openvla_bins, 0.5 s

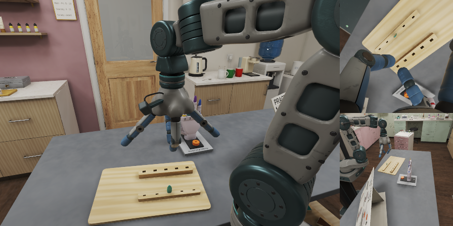R 6 80 485, 1 91 42, -17 -41 90, 13, tips 0 -16 157, 124 0 138, 0 16 157, -124 0 138. Base. Camera 1322, 0 -91 -41

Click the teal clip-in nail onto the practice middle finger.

124 194 145 127 133 130 21 128 128 128 128 128 128 128 128 128 128 128 128 128 128 128
